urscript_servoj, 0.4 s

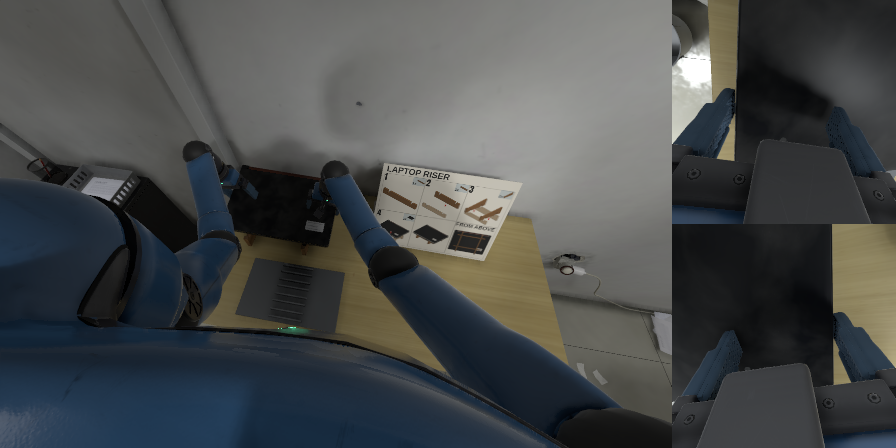R joints -39 44 45 7 -76 31, 569 210 862, 10 23 -97, 14 -97 -21, 94. L joints 39 31 69 16 -100 -31, 534 511 870, 16 -21 -96, 8 -97 22, 94. Torso joints 693. Base. Camera 98 22 1603, 49 15 -86, 29 -96 0
servoj([-0.6787, 0.7718, 0.7785, 0.1158, -1.3259, 0.5361]) # right
rq_move(0) # right
servoj([0.6864, 0.5433, 1.2104, 0.2712, -1.7533, -0.5360]) # left
rq_move(0) # left
set_torso([0.693])
set_base([0.000, 0.000, 0.0000])

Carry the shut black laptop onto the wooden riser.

servoj([-0.6866, 0.7808, 0.7359, 0.1446, -1.2592, 0.5267]) # right
servoj([0.6820, 0.5320, 1.1860, 0.2988, -1.7347, -0.5377]) # left
set_base([0.000, 0.000, 0.0001])
